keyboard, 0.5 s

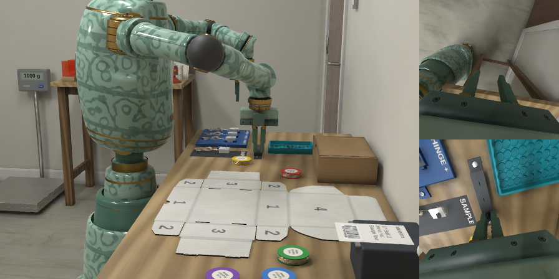R 146 406 1548, 0 100 0, 99 0 -13, 9. L 132 335 2026, -1 100 -1, 99 0 -15, 40. Base. Camera 1252, 0 24 97, 100 0 0

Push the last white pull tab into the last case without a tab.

R> r16 w1 x9
